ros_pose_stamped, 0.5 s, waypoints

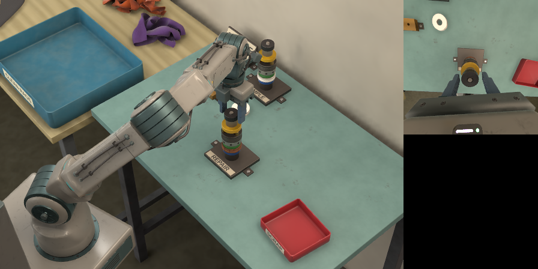R 537 -196 183, 1 -1 -100, -15 -99 0, 53. Camera -536 -871 1455, 55 40 -73, 55 -83 -4
pose: {position: {x: 0.5373, y: -0.1962, z: 0.1832}, orientation: {x: 0.997, y: -0.076, z: 0.005, w: 0.002}}
gripper: {position: 0.0527}

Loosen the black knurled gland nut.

pose: {position: {x: 0.5367, y: -0.1991, z: 0.1852}, orientation: {x: 0.985, y: -0.174, z: 0.007, w: 0.002}}
gripper: {position: 0.0542}
